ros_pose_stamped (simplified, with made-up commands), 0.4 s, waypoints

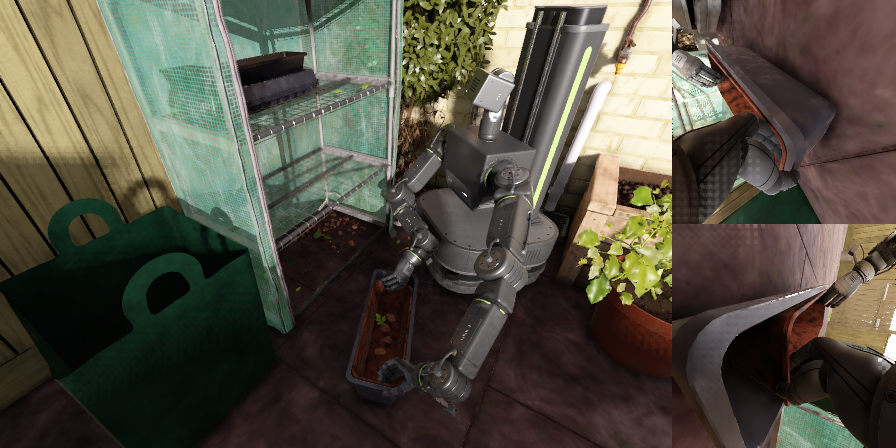R 438 193 127, 67 -31 -68, 32 94 -12, 0, tips 13 35 104, 18 47 105, 4 44 105, -10 39 102, -23 43 92. L 547 543 122, 80 -1 -60, 24 92 30, 23, tips 12 -20 104, 16 -56 106, 3 -54 106, -10 -47 102, -23 -48 92. Camera 714 973 962, -11 -81 -57, -99 16 -4
right_pose: {position: {x: 0.4381, y: 0.1928, z: 0.1274}, orientation: {x: 0.124, y: 0.907, z: -0.119, w: 0.385}}
right_gripper: {position: 0.0000}
right_thumb: {thumb_x: 0.0132, thumb_y: 0.0349, thumb_z: 0.1038}
right_index: {index_x: 0.0175, index_y: 0.0474, index_z: 0.1046}
right_middle: {middle_x: 0.0044, middle_y: 0.0442, middle_z: 0.1055}
right_ring: {ring_x: -0.0102, ring_y: 0.0395, ring_z: 0.1017}
right_little: {little_x: -0.0231, little_y: 0.0431, little_z: 0.0922}
left_pose: {position: {x: 0.5468, y: 0.5433, z: 0.1223}, orientation: {x: 0.178, y: 0.876, z: 0.083, w: 0.440}}
left_gripper: {position: 0.0226}
left_thumb: {thumb_x: 0.0116, thumb_y: -0.0196, thumb_z: 0.1041}
left_index: {index_x: 0.0162, index_y: -0.0562, index_z: 0.1055}
left_middle: {middle_x: 0.0034, middle_y: -0.0536, middle_z: 0.1056}
left_ring: {ring_x: -0.0104, ring_y: -0.0469, ring_z: 0.1023}
left_little: {little_x: -0.0234, little_y: -0.0483, little_z: 0.0920}

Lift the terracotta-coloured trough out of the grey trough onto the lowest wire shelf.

right_pose: {position: {x: 0.4382, y: 0.1930, z: 0.1275}, orientation: {x: 0.125, y: 0.907, z: -0.120, w: 0.384}}
right_thumb: {thumb_x: 0.0096, thumb_y: 0.0505, thumb_z: 0.0967}
right_index: {index_x: 0.0167, index_y: 0.0391, index_z: 0.1017}
right_middle: {middle_x: 0.0043, middle_y: 0.0372, middle_z: 0.1017}
right_ring: {ring_x: -0.0096, ring_y: 0.0384, ring_z: 0.1015}
right_little: {little_x: -0.0230, little_y: 0.0431, little_z: 0.0922}
left_pose: {position: {x: 0.5469, y: 0.5451, z: 0.1207}, orientation: {x: 0.180, y: 0.873, z: 0.088, w: 0.444}}
left_gripper: {position: 0.0426}
left_thumb: {thumb_x: 0.0115, thumb_y: -0.0091, thumb_z: 0.1041}
left_index: {index_x: 0.0168, index_y: -0.0685, index_z: 0.1046}
left_middle: {middle_x: 0.0033, middle_y: -0.0671, middle_z: 0.1046}
left_ring: {ring_x: -0.0104, ring_y: -0.0663, ring_z: 0.1023}
left_little: {little_x: -0.0234, little_y: -0.0661, little_z: 0.0920}
